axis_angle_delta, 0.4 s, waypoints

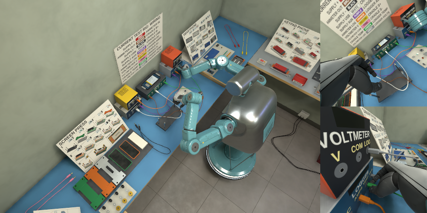R 741 -87 39, 64 -1 -77, -1 -100 0, 0, tips 9 40 123, 16 59 126, 7 44 63. L 468 309 225, 1 -3 -100, -100 -7 0, 11, tips 15 -28 124, 15 -65 126, 6 -43 74. Base. Camera 55 1002 1474, 34 -41 -85, -77 -63 -1

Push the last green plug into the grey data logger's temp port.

right position: 0.5 0.4 -0.2; rotation: 0.26 -0.56 0.78 0.7; thumb: 0.9 2.4 -1.0; index: 0.5 -2.9 -1.3; middle: 0.0 0.1 0.0
left position: 0.2 0.0 -0.1; rotation: -0.21 0.98 0.00 0.1; thumb: 0.0 0.0 0.0; index: 0.0 0.0 0.0; middle: 0.0 0.0 0.0
base: 0.0 0.0 0.0
